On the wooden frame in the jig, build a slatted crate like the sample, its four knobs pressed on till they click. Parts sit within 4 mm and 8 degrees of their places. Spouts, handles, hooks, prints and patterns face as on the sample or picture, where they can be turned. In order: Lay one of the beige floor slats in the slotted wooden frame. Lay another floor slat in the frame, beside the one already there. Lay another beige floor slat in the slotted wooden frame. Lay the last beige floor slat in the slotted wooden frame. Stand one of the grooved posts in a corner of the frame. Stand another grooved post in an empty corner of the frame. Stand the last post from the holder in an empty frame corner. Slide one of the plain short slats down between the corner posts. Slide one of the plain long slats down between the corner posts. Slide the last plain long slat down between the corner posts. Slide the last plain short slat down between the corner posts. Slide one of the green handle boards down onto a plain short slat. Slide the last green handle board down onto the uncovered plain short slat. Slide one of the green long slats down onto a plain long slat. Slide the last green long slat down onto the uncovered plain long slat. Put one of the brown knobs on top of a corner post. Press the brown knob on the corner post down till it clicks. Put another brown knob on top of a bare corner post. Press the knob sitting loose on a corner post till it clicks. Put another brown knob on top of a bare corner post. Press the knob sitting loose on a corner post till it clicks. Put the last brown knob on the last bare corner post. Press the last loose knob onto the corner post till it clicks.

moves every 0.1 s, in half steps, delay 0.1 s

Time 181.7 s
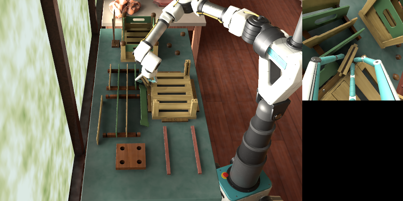C545 R506825619492584553590482540027t500462699i509506699m490505699e555714641

Rt500506501
Rt500506501
Rt500507500
Rt500507501m501499501
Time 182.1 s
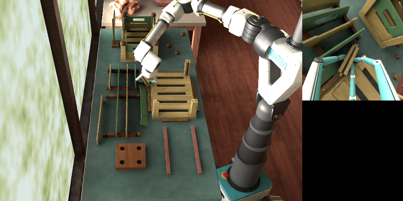C545 R506825619492584553590482540023t500469701i509506699m490506699e555714641

Rt500507500
Rt500508500i501497500m502498501
Ri501496500m502496500
Ri501494500m502495499
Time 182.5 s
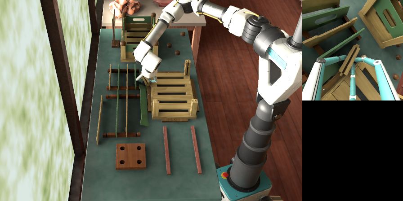C545 R506825619492584553590482540022t500471702i509507700m491507701e555714641

hold
hold
R502492499
R502484499
